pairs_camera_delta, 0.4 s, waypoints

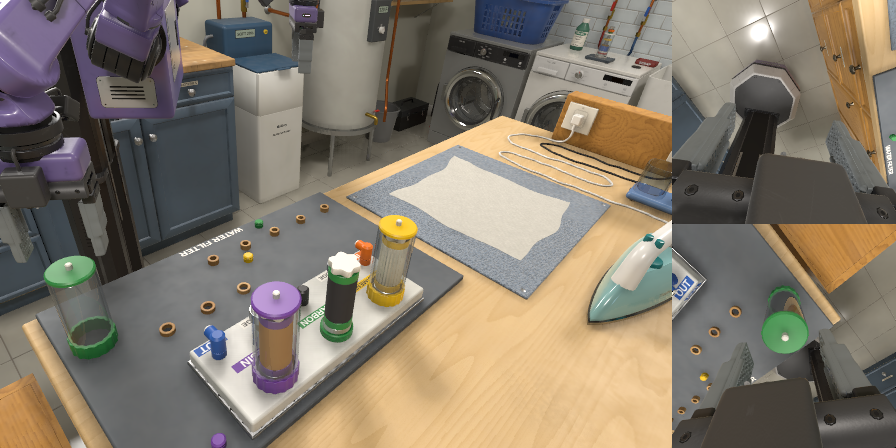R -318 23 498, -8 82 57, -96 8 -26, 69. L -83 -383 1013, -9 82 56, 22 57 -79, 94. Base. Camera 509, 8 -82 -56

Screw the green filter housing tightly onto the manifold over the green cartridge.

R: position x=-6 y=+57 z=+38 rotation rx=-0.2 ry=+0.0 rz=+0.1 | L: position x=+0 y=+0 z=+0
